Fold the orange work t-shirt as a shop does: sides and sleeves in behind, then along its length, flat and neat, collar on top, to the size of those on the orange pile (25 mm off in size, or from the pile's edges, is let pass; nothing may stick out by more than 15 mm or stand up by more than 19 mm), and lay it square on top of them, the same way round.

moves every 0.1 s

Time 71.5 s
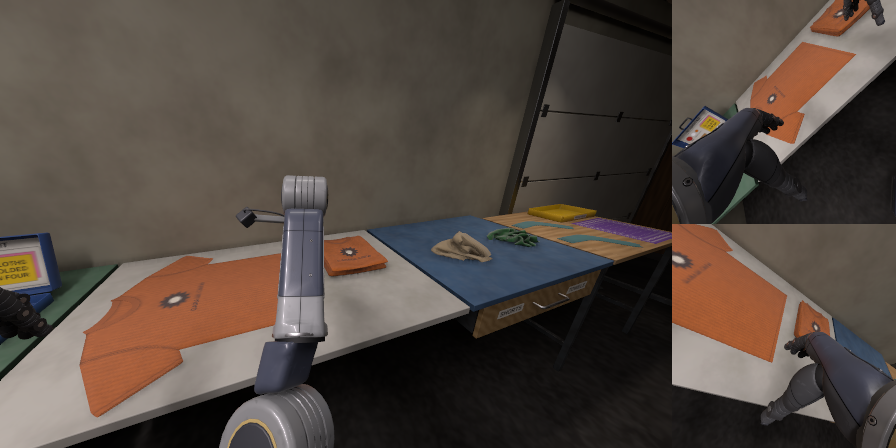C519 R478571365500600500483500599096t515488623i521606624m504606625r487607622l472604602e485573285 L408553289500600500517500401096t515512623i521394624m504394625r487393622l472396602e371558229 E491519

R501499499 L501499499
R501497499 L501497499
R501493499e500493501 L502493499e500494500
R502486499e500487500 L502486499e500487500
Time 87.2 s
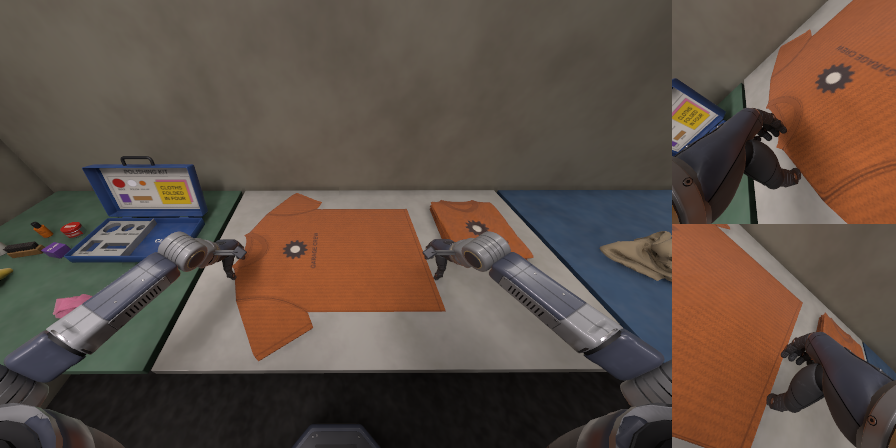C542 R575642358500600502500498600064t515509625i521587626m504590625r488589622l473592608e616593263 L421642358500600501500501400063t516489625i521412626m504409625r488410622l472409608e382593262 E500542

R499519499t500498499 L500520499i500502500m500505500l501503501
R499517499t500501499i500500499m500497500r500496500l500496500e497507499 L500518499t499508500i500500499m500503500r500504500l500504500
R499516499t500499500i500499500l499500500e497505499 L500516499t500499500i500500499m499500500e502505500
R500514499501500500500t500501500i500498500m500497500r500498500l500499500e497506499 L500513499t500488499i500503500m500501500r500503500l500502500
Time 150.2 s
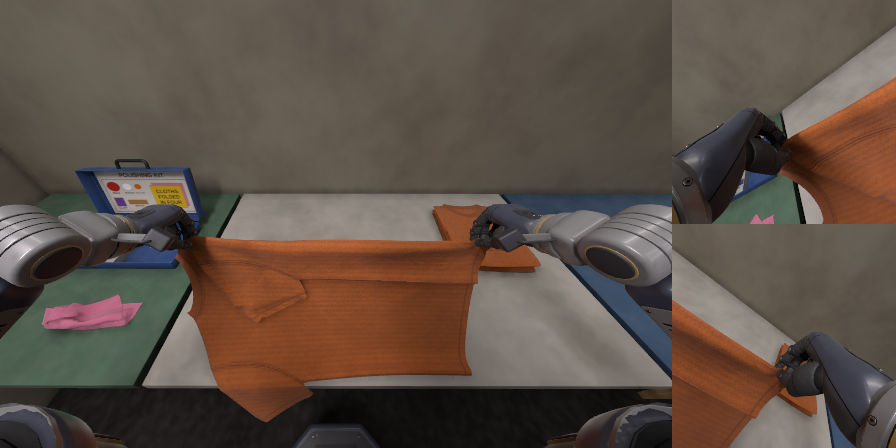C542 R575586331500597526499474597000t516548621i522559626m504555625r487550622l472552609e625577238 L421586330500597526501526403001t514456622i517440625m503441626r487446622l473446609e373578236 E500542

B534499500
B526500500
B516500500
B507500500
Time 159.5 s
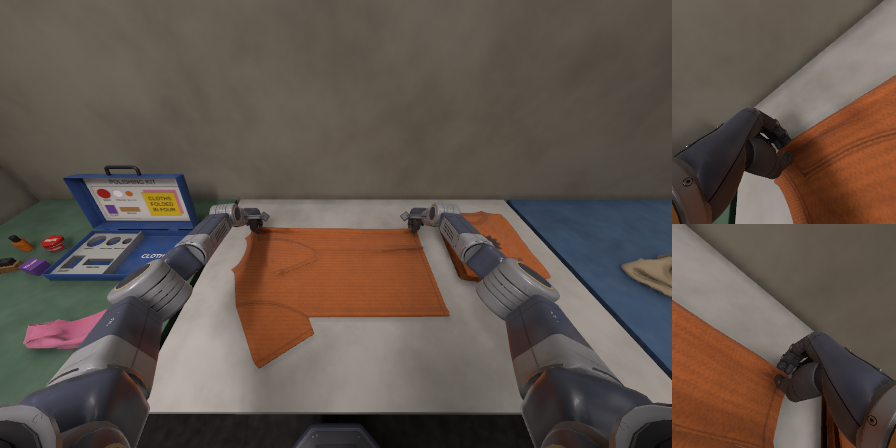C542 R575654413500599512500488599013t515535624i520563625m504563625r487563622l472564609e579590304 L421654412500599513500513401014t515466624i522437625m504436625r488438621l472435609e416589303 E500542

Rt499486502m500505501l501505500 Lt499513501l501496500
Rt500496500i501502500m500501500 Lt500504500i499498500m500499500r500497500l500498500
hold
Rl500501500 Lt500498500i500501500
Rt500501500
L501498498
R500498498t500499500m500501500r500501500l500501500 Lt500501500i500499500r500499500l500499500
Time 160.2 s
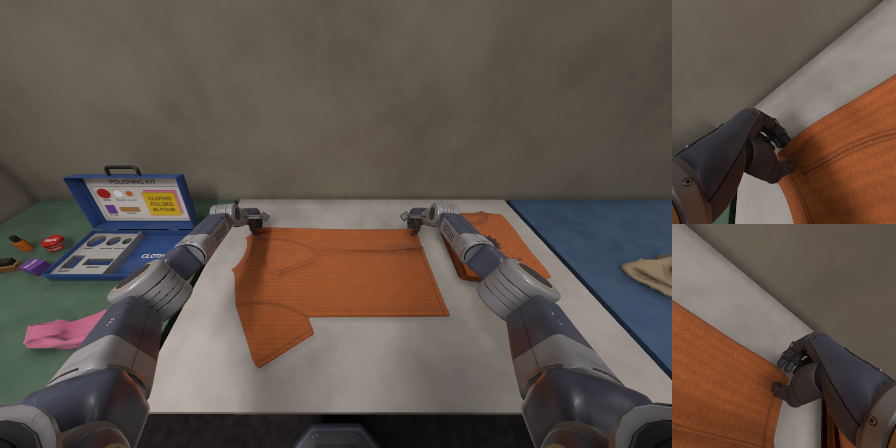C542 R575654413500599512500488599023t515528624i522566625m504566625r487567622l473568609e580590303 L421654412500599513500513401023t515472624i521435625m504434625r487434621l472432609e417589303 E500542

R500496497t500499500 L501496497t500501500
R499493496t500498500i499502500m500502500r500502500l500502500 L500494496t500502500i500498500m500499500r500498500l500498500
R500491495 L500491496
R500490495t500498500i500503500m500502500r500502500l500502500 L500490496t500502500i500498500m500497500r500497500l500497500
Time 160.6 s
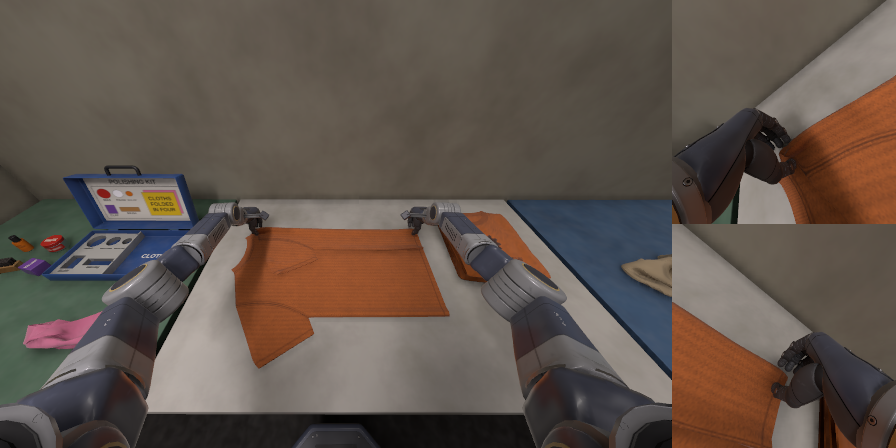C542 R575652412500599512500488599027t515526624i521568625m504568625r487568622l473570609e582589302 L421652411500599513500513401026t515474624i521433625m504433625r487432621l472430609e415589302 E500542

R500490495e507494499 L500489495i500498500
R500489494t500497500i500503500m500503500r500503500l500503500 L500489494t500503500i500497500m500497500r500497500l500497500
R500488494 L500488494
R500488493t500496500i500503500m500503500r500503500l500504500 L500488493t501504500i500497500m500497500r500497500l500497500
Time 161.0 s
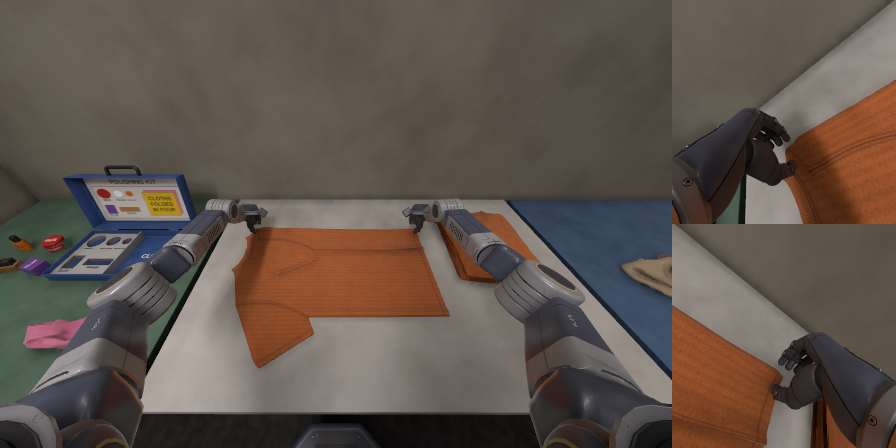C542 R575647410500599513500487599032t515523624i521571625m504571625r487571622l473573609e587587301 L421648410500599513500513401032t514477624i521430625m504430625r487429621l472427609e410588300 E500542

R500488491 L501487491
R500488490t500497500i500503500m500503500r500503500l500503500 L501487490t500503500i500497500m500497500r500497500l500497500e489495496
R500488489t500497500m500503500l500502500 L500488489499500500500t500503500i500497500m500497500r500497500l500497500
R500488489i500503500m500503500r500503499l500502500 L500489489i500497500m500497500
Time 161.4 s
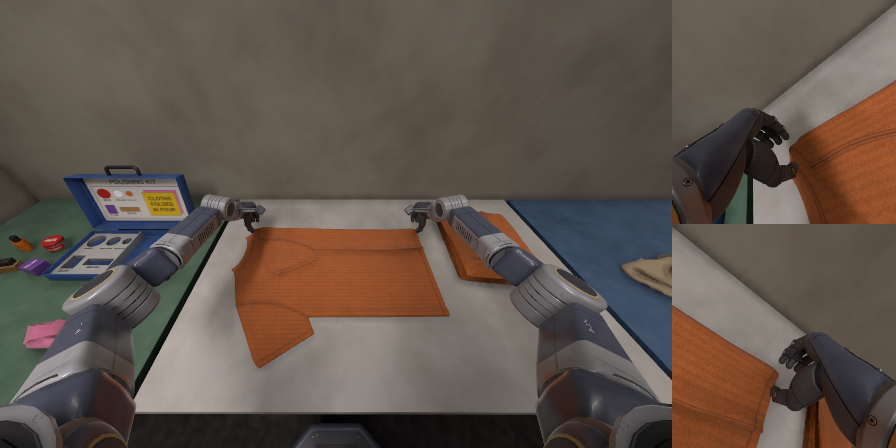C542 R575643407500599513500487599039t515520624i521574625m504574625r487574622l472576609e592587298 L421642406500599513501513401039t515480624i521426625m504426625r487426621l472424609e405587297 E500542

R499489488499500500500l500502500 L501489488
R500489487t500499500 L501489487499500500500t500501500r500499500l500499500
R500489486499500500500r500501500 L502490484i500499500
R500489484499499500500t500499500m500501500l500501500 L503490482499500500500t500501500m500499500r500499500l500499500
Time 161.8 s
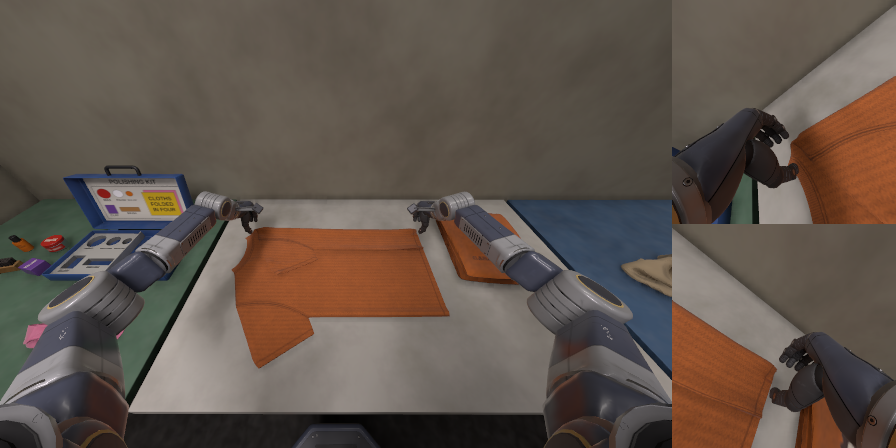C542 R575638402500599512500488599042t515518624i521576625m504576625r487576621l472578609e597586294 L421638401500599512501512401042t515482624i521424625m504424625r487424621l472422609e400586293 E500542

R500490482498499500500 L503490480498500500500
R500490481498500500500t500499500i500501500r500501500l500501500 L504489479t500502500i500499500m500499500r500499500l501499500
R500489479e512495490 L505489477498500500500e487497489
R500489477498500500500t500498500m500501500r500501500l500501500 L506490474i500499500m500499500r500499500l500499500e487496488
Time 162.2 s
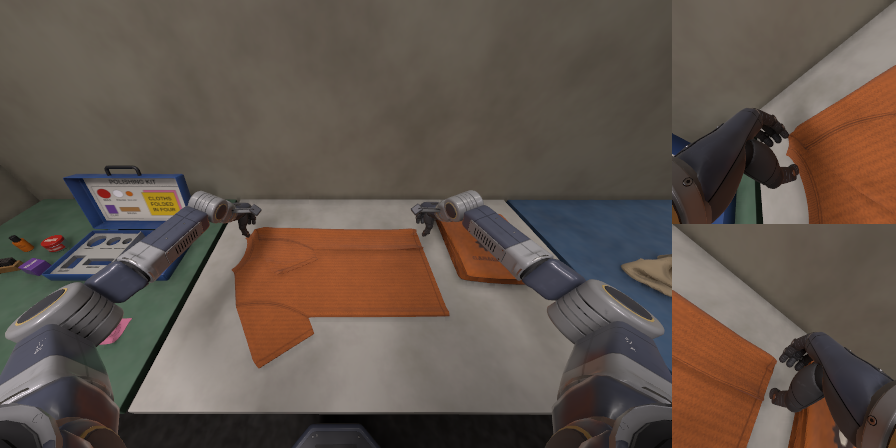C542 R575634394500600510499490600044t515518624i521577625m504577625r487577621l472579609e603585289 L423634392500600509501509400044t515483624i521423625m504423625r487423621l473421609e394586287 E500542

R500490476 L506490472498500500500l500499500
R500491475498500500500i500501500m500501500r500501500l500501500 L507490471498501500500i500499500m500499500r500499500
R500491473 L508491469498501500500l500499500
R500492472498500500500m500501500r500501500l500501500 L509492468498500500500t500501500i500499500m500499500r500499500l500499500
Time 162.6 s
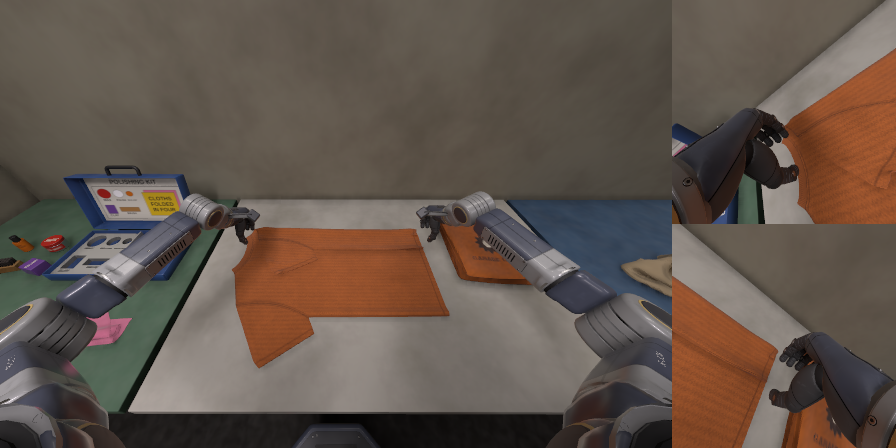C542 R575630383501600507500493600046t514516624i521577625m504578625r487578621l472580609e609585282 L426630380500600507500507400046t515483624i521423625m504422625r487422621l473420609e388586280 E500542

R500492472 L509492467498500500500e490499485
R500492471498500500500t501499500i500501500r500501500l500501500 L509493466498500500500t500501500i500499500m500499500r500499500l500499500e490498485
R500493470e511498482 L510493465498500500500e491500485
R500494470498499500500i500501500m500501500l500501500e511498482 L511494464498500500500t500501500i500499500r500499500l500499500e493501485
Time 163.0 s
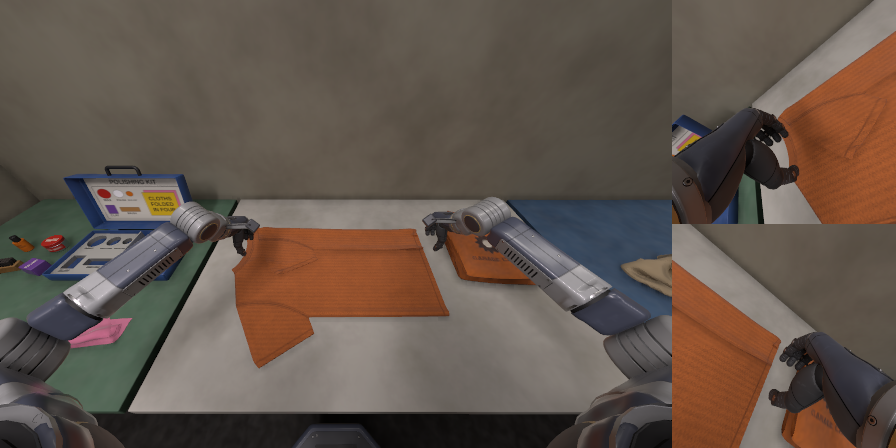C542 R575627371501600505500495600047t515516624i521578625m504578625r487579621l472581609e614585274 L430627365500600505500505400047t515484624i521422625m504421625r487421621l472419609e384586273 E500542

R500494470t500499500e509499482 L510494464498500500500e493501485
R500495470498500500500i500501500r500501500e508500481 L510495464t500501500i500499500m500499500r500499500l500499500e494502485
R500496471e507501481 L510496465498500500500e494503485
R500496471t500499500m500501500l500501500e506501481 L510497466t500501500e496502487
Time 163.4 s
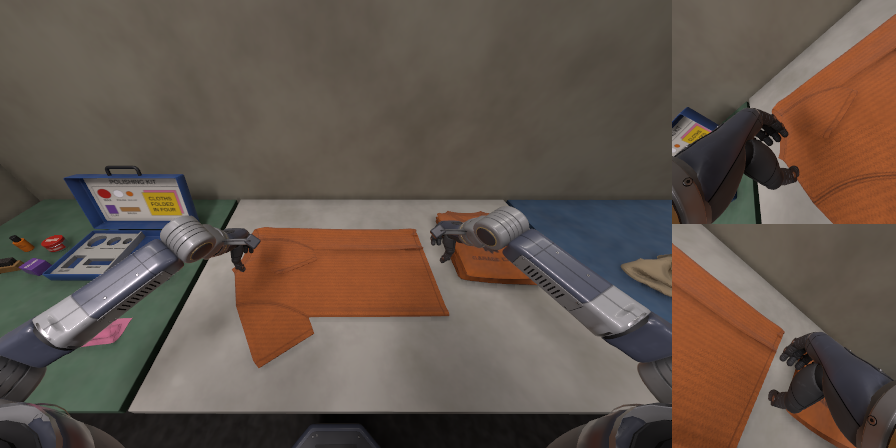C542 R575625358501600503499497600049t515515624i521579625m504579625r487579621l472581609e618585265 L435624350500600503501503400049t515485624i521421625m504421625r487421621l472418609e381588266 E500542

R500496472498500501500 L509497467e496502487
R500497473i500501500r500501500 L509497468498500500500i500499500r500499500l500499500e496502488
R500498475 L509498469e497502489
R500498476499500500500 L509498471e498501490
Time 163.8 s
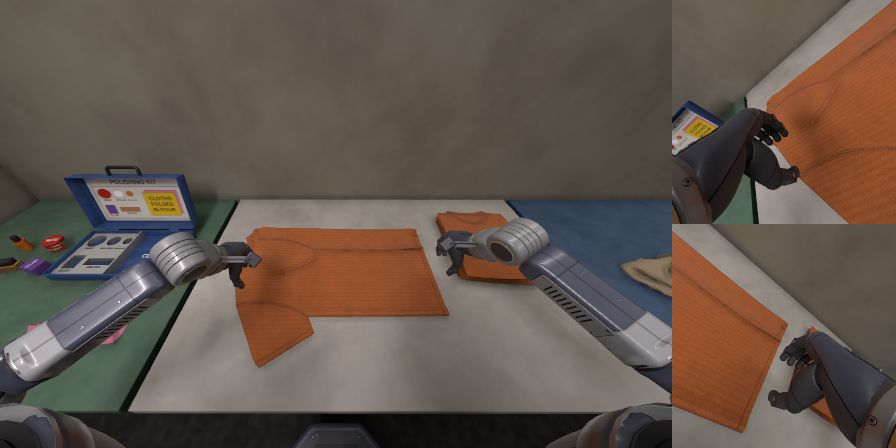C542 R575623347500600502499498600050t515514624i521580625m504580625r487580621l472582609e621586256 L439623336500600501501501400050t515486624i521420625m504420625r487420621l472418609e379589260 E500542

R500498478 L508499473499500500500
R500499480499500500500t500499500 L507499475t500501500m500499500
R500500482 L506499478499500500500
R500499484 L505499481
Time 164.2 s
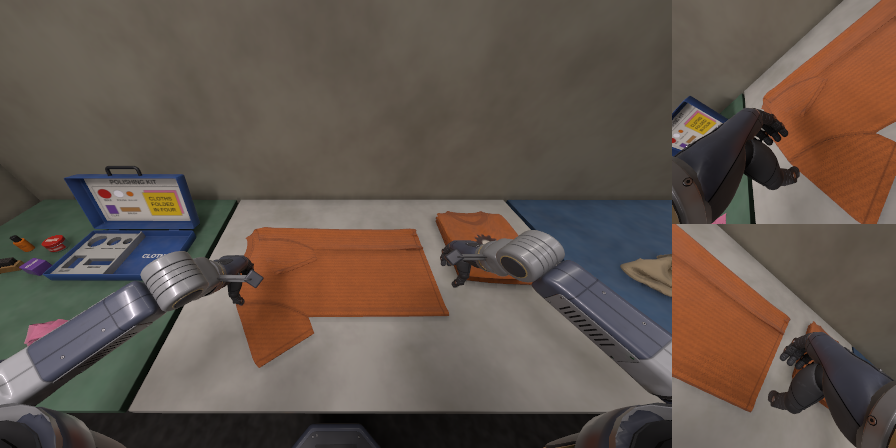C542 R575623338500600501500499600051t515514624i521580625m504580625r487580621l472582609e621587249 L442623326499600501501501400051t515486624i521420625m504420625r487420621l472417609e379590256 E500542

R500499490499500500500 L503500488
hold
hold
hold
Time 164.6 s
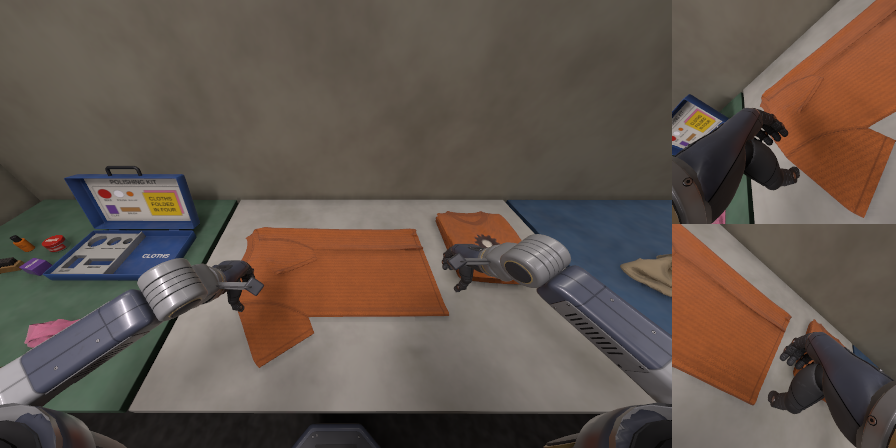C542 R575623336500600500500500600051t515513624i521580625m504580625r487580621l472582609e622587247 L443623323499600500501500400051t515486624i521420625m504420625r487420621l472417609e378590255 E500542

hold
hold
hold
R500500500 L500500500
hold
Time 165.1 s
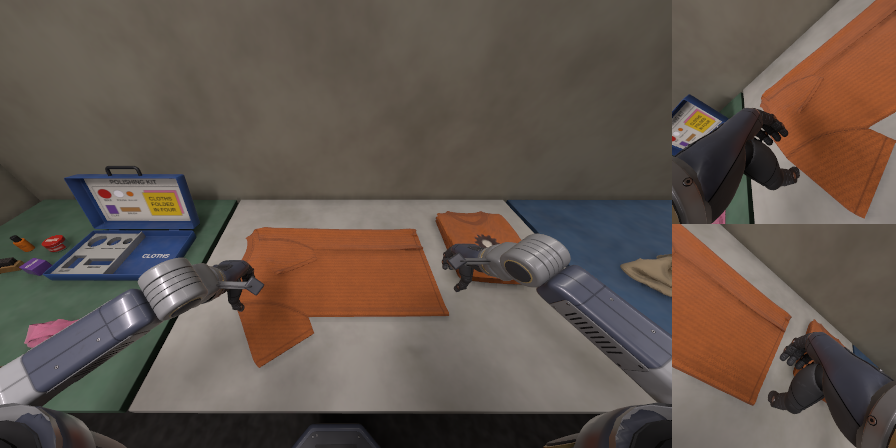C542 R575623336500600500500500600051t515513624i521580625m504580625r487580621l472582609e622587247 L443623323499600500501500400051t515486624i521420625m504420625r487420621l472417609e378590255 E500542

hold
hold
R500503498t500501500 L501503495
R500507497r500499500l500499500 L503507490t500499500r500501500l500501500
